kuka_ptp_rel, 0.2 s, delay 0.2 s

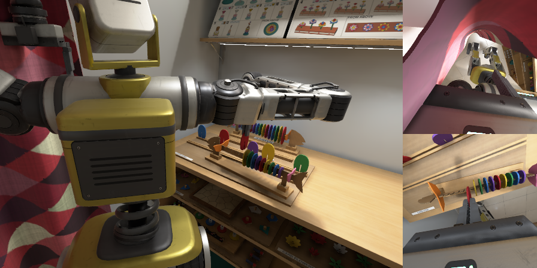R joints 108 96 -103 122 -89 94 83, 306 -414 199, 0 0 -100, -84 -54 0, 3. L joints 17 133 37 130 157 -95 52, 186 212 433, 0 0 -100, 0 -100 0, 110. Torso joints 440. Base. Camera -441 -54 520, 90 -21 -38, -21 -98 3

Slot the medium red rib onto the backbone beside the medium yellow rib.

R: PTP_REL {A1 -0.30, A2 0.05, A3 -0.22, A4 0.02, A5 -0.25, A6 -0.45, A7 -0.03}
R: GRIP(0.0)
